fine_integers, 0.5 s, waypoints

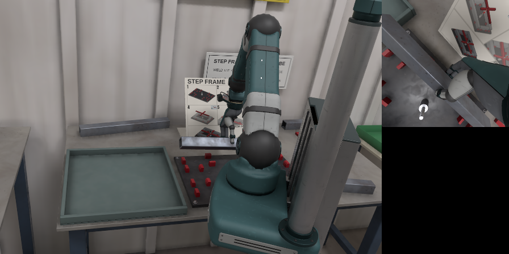R 150 -399 946, -33 63 -70, 39 -59 -71, 34, tips 17 25 124, 21 74 126, 3 73 127. Base. Camera 104 852 1606, 15 -88 -44, -97 -22 11
15021,-39880,94644,-22738,-6411,2037,3363,1668,2512,12389,2067,7403,12605,348,7348,12693,0,0,0

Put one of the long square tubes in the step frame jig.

12783,-40960,94988,-22705,-6552,1995,1865,1783,5068,11513,2009,4950,11892,431,5752,12160,1,0,2
